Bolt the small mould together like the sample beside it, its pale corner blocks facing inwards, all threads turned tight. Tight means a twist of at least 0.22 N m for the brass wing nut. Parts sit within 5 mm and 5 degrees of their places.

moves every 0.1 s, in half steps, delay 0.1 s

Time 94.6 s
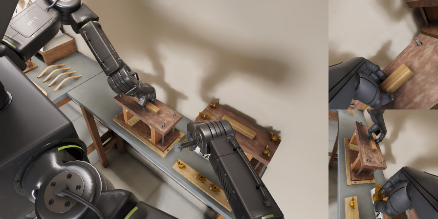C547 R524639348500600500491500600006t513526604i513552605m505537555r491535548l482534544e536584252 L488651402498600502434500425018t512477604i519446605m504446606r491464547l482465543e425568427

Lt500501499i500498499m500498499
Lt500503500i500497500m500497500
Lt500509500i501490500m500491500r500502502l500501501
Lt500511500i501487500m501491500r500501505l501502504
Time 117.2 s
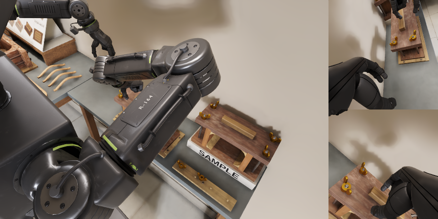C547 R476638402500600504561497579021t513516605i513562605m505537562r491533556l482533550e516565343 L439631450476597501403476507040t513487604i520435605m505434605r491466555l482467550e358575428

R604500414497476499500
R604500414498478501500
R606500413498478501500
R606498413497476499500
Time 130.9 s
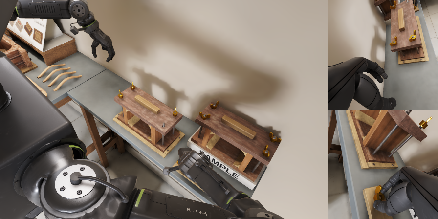C547 R522683354500600500500500600005t513527604i513552605m505537559r492534553l482533548e542598272 L438631450476597501403476507040t513487604i520435605m505434605r491466555l482467550e358575428

R499476498r500500498
R499458498m500500497r500500498l500500498
R499428503499506498500m500500497r500500498l500500498
R498404508500516500500
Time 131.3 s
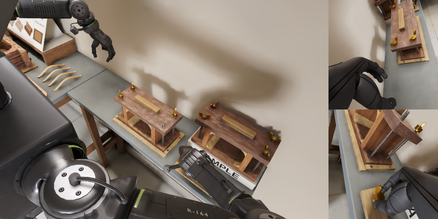C547 R522679354500600500500500600005t512527604i513553605m505537556r492534551l483533546e542596271 L438631450476597501403475507040t513487604i520435605m505434605r491466555l482467550e357575428

R499386520500536500500t502513496m500500498r500500498l500500498e502460492
R498380527500554500500e504464507
R498378534500568500500e509462532
R498380537500572500500m500501499r499501499l500501499e512466552
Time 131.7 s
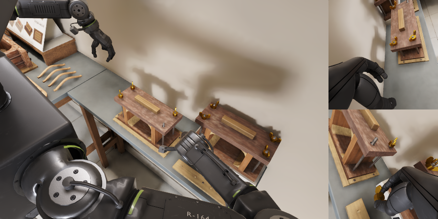C547 R522660358500600500523500597005t512527604i513553605m505537554r492533549l482533544e542590269 L438631450476597502403476507040t513487604i520435605m505434605r491466555l482467550e357575428

R491390541500574500500e513464575
R477402546498574501500e508450612
R452428555498574501500e499428653
R429454563498574501500t503513496r500501499l500501499e471382695
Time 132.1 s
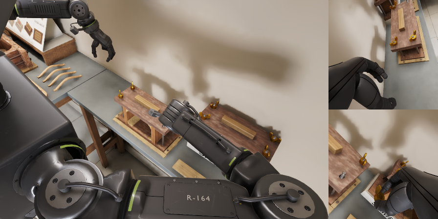C547 R520642365499600500562501579005t512527604i513553605m505538553r491534548l482534543e544583280 L439631450475597502403475507040t513487604i520435605m505434605r491466555l482467550e358575428

R419480562499572498500e436360710
R423498554498566497500e409368694
R445516536500546496500e416414642
R469526518e439454587
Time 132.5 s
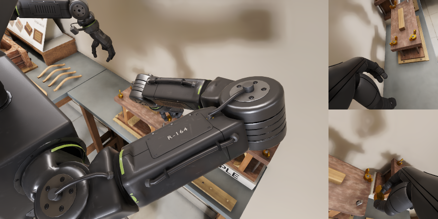C547 R507639376499600500588501548005t513527604i513553605m505538553r492535547l482535542e537563313 L438631450475597501403475507040t513487604i520435605m505434605r491466555l482467550e357575428

R489524505e469482541
Re488492515
R501504497
hold
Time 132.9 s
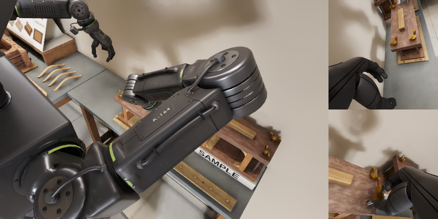C547 R505642377500600500591500542005t513527604i513553605m505538553r492535547l482535542e529557324 L439631450475597502403475507040t513487604i520435605m505434605r491466555l482467550e357575428

hold
hold
R498502497502500499500e498498504
R498506494503500498500e492494510
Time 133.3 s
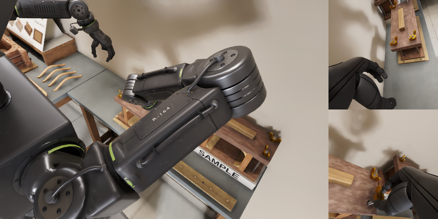C547 R504642378500600500591500542005t513527604i513553605m505538553r492535547l482535542e529557324 L438631450476597501403476507040t513487604i520435605m505434605r491466555l482467550e357575428

R497510495505500497500e489488512
R497512495505500497500e485492517
R497510495e485490514
R500510496e485492514
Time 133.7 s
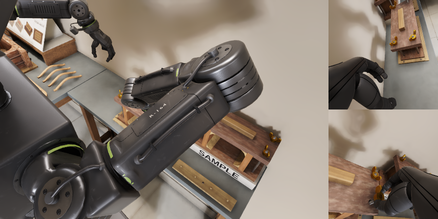C547 R504644377502600503591497542005t513527604i513553605m505538553r492535547l482535542e527555326 L438631450476597501403476507040t513487604i520435605m505434605r491466555l482467550e357575428

R500508496e484488513
R501508497e484488513
R501506497e489494509
R501506497e494500506
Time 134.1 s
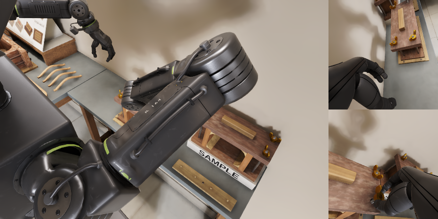C547 R504646377502600503591497542005t513527604i513553605m505538553r492535547l482535542e524553328 L438631450476597501403476507040t513487604i520435605m505434605r491466555l482467550e357575428

R501506497
R500508496
R500510496
R498512497
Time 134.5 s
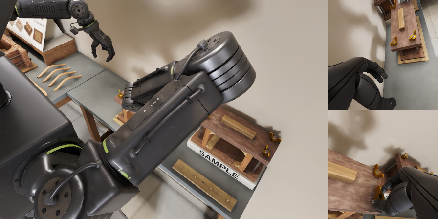C547 R504647377502600503591497542005t513527604i513553605m505538553r492535547l482535542e524553329 L438631450476597501403476507040t513487604i520435605m505434605r491466555l482467550e357575428

R499512498
R499512498e509522503
R501508497
hold
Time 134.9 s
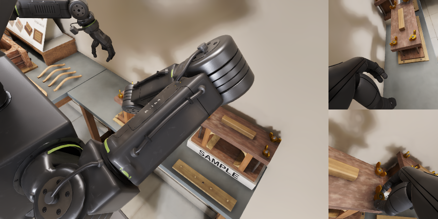C547 R504649377502600503591497542005t513528604i513553605m505538553r492535547l482535542e524555330 L438631450476597501403476507040t513487604i520435605m505434605r491466555l482467550e357575428

hold
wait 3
Li500499500
Lt500502501i499496501m500504498
Lt500509501i498489501m499517489
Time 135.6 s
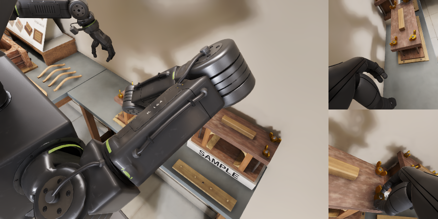C547 R504650377502600503591497542005t513528604i513553605m505538553r492535547l482535542e525557330 L438631450476597501403476507040t513487604i520434605m505434605r491466555l482467550e357575428

Lt500517500i496482500m499524476
Lt500519498i495483498m500522466
Lt500515498i495489498m501512473
Li497494498
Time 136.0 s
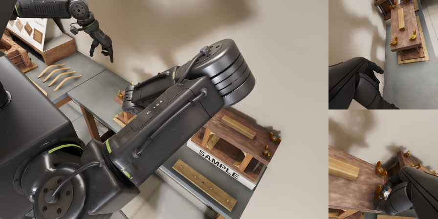C547 R504650377502600503591497542005t513528604i513553605m505538553r492535547l482535542e525557330 L438631450476597501403476507055t512505604i515415605m505462574r491466555l482467550e357575428

Lm500502494
Lm500500496
hold
Rt501509497i501490497r500501500 Lt500497501i500508502
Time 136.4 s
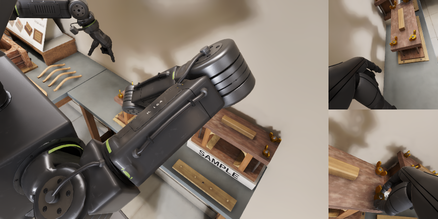C547 R504650377502600503591497542005t513528604i513553605m505538553r492535547l482535542e525557330 L438631450476597501403476507061t512511603i513411604m505464564r491466555l482467550e357575428

Rt500503499i500497499 L505500492501502497500t500492502i500513502
Rt500499500i500501500r500499500 L510502489501502494500t500489501i500514501
Rt500499500i500501500r500499500 L515504483499502491500t500488501i500505500
R501494497t500499500i500502500 L522506479500504488500t500491500i500504500
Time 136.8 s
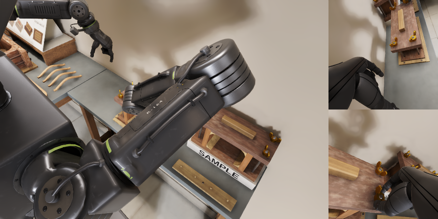C547 R504650377502600503591497542007t513526604i513554605m505538553r492535547l482535542e525557330 L439631449477597502403477507045t513501605i513425605m505464563r491466555l482467550e357575428

R501478497t500498500i500502500 L529508472499504484500t500497500i500506500m500500499
R501462497500496500500 L534512468500506481500t500501500i500501500
R498450494498482501500t500491500i500507500m500499503r500500502l500500502 L538514463499506479500t500499500i500501500
R499452491498462504500t500486500i500513500m500500505r500499503l500499503 L542516461498506478500t500490500i500508500m500500499r500500499l500500499
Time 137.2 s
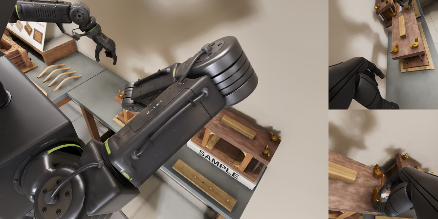C547 R504646377502600503590497543011t513524604i513557605m505538553r492535547l482535542e525555328 L445633445486599502401486510039t512497605i513428606m505463562r491466555l482467550e357576428

R499464491496438505500t500483500i500516500m500500505r500499506l501498505 L545516459496506476500t500501500i500499500m500500501r500500501l501500500
R499478491494418506500i500510500m500500505l500499503e556516407 L546518461496506476500t500500499i500499500m500500501r500500501
R499490491493408507500m500499504l501498503e570552395 L546520461496506476500t500503500i500495500
R501494490492404505500m500499503r500500502l500499502e568566395 L544520462496506476500
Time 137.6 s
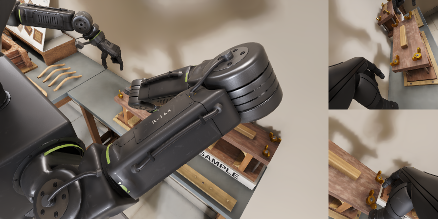C547 R503640376499600500573501568034t513508604i513572605m505537559r492534552l482534547e530551317 L452636440498600500401498513035t512494605i513429606m505464562r491466555l482467550e359578429

R502498492491404504500m500500502r500500502e549552409 L544520462496506476500
R499498491494404502500l500500501e534540423 L543522463496506476500
R497500488506408501500r500500501l500500501e525542429 L538522463498506478500
R496506483520414501500e528554418 L534518468496506479500
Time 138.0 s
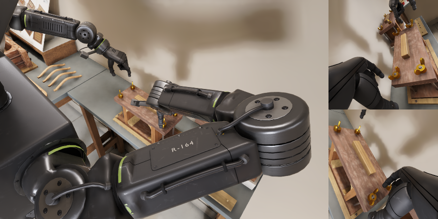C547 R503640375499600493518507598037t513505604i513573605m505537562r492534555l482532549e539560301 L461640433513599498402514517037t512495605i513427606m505463563r491466556l483467550e361580430

R499514477538424504500e525568406 L529514472496504483500
R500522474549434506500e520576399 L525512477497504485500
R501522476546450508500e511568417 L519510481
R501518483535466511500e505542445 L513506487500502493500
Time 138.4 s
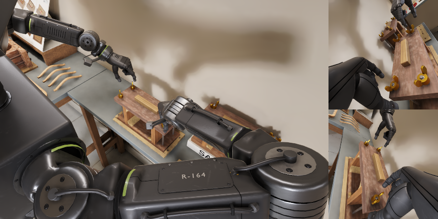C547 R503642372496599513474486596037t513505604i513573605m505537562r492534555l482532550e543570286 L466643428523597495405524520037t512495605i513427606m505463563r491466556l483467550e364582431

R501508490522480508500 L505504492500502496500
R500504496509492503500
L499500498
hold
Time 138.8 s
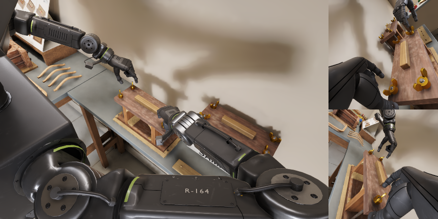C547 R503644371490596525464473589037t513505604i513573605m505537562r492534555l482532550e544576279 L468644427526597495406526521037t512495605i513427606m505463563r491466556l483467550e365583432

hold
hold
L499498498
Re500510500
Re501532490
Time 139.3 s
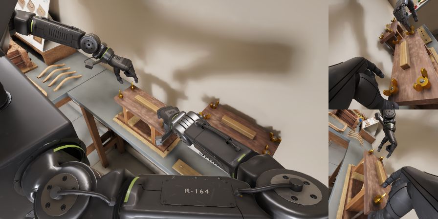C547 R503644371490596524464474589037t513505604i513573605m505537562r492534555l482532550e544576278 L468644427526597495406526521037t512495605i513427606m505463563r491466556l483467550e365583432

Re501552480
Re501564476
R499498498e498570475 Le501500502
Re495572477
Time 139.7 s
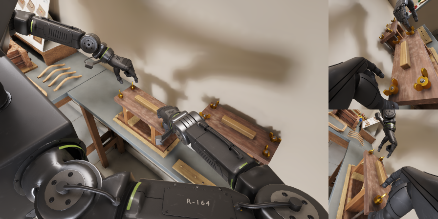C547 R503644371490597524464474590037t513505604i513573605m505537562r492534555l482532550e544583275 L468644427526597495406526521037t512495605i513427606m505463563r491466556l483467550e365583432

Re491574479
Re489570483
Re486572485
Re484570486
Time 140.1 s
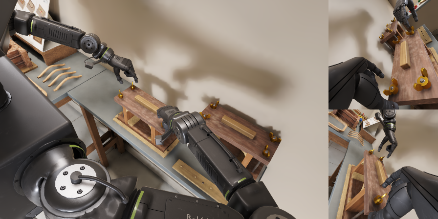C547 R503644371490597524464474590037t513505604i513573605m505537562r492534555l482532550e543595272 L468644427526597495406526521037t512495605i513427606m505463563r491466556l483467550e365583432

Re481574489
Re477576491
Re472580494
R499504498e470576498 L499504498
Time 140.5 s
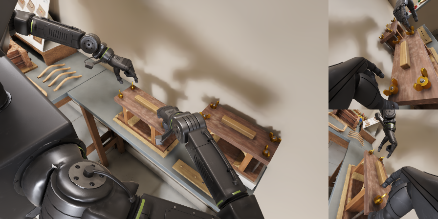C547 R503644371490597524464474590037t513505604i513573605m505537562r492534555l482532550e540607270 L468644427526597495406526521037t512495605i513427606m505463563r491466556l483467550e365583432

R497516499500500500500e474562500 L499516498498498501500
R497526499e481542500 L500528500
R497532499 L499534498
R502528503 L498530494
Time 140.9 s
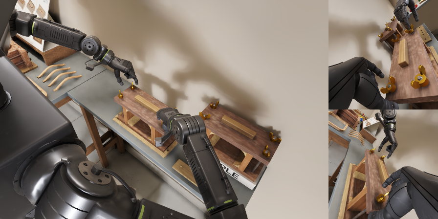C547 R503647371490597524464474590037t513505604i513573605m505537562r492534555l482532550e535618269 L468647427525597494405526520037t512495605i513427606m505463563r491466556l483467550e366584432

R509520513 L491520479
R519510521 L483510470e493490497
R531504518 L472502471e476492492
R538500507 L460500483e462504486
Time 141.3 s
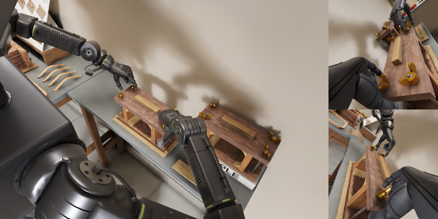C547 R505650374490597524464474590037t513505604i513573605m505537562r492534555l482532550e534620270 L466650424525597494405526520037t512495605i513427606m505463563r491466556l483467550e366585432

R538500489 L456498498e456514483
R535498477i499500500 L458498513i500502500e459514481
R525498465 L468498528e470514483
R511498457 L482498538i500504500
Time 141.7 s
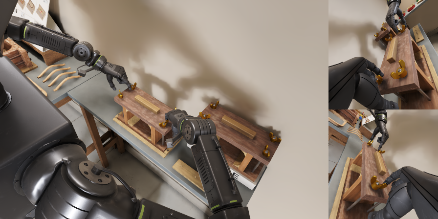C547 R510650373490597524463474589038t513505604i514575605m505537562r492534555l482532550e535619269 L460650424525597494405526520039t512495605i513424605m505463563r491466556l483467550e359586429

R495500456i499497500 L501500542i500505500
R480500461 L516500540
R467500471i500495500 L531500530i499504500
R460500486i501495501 L540500514
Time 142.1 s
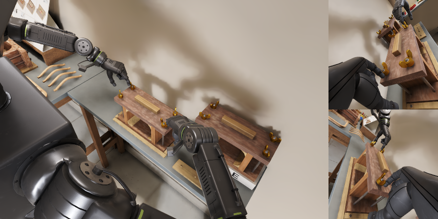C547 R511650366490597524464474590038t513505604i511576605m505537562r492534555l482532550e534615262 L459650431525597494405526520036t513495605i514428605m505463563r491466556l483467550e359587429

R456500502 L544498498t500500499i498499499
R459500514i502497501 L540500481i498497499
R468500528i502500500 L529500467i498495500
R482498538 L515500457i499494500
